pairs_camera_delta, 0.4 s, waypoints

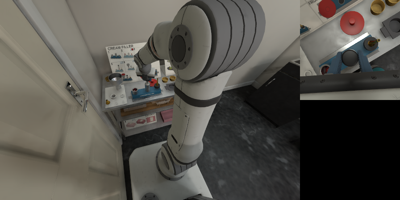R -18 -146 700, 8 24 97, 98 14 -11, 35. Camera 593, 0 -64 -77

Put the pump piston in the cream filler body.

position x=+0 y=+5 z=+6 grip=-8
